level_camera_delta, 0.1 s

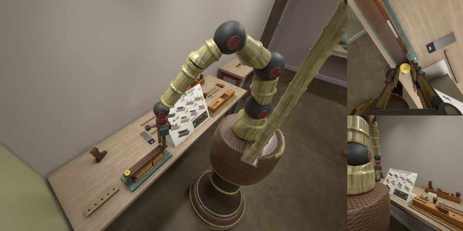R -49 792 586, 0 100 1, -34 -1 94, 30. Base. Camera 914, 1 69 72, 100 -2 0

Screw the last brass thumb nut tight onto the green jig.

R501500499499502501515 B500500500
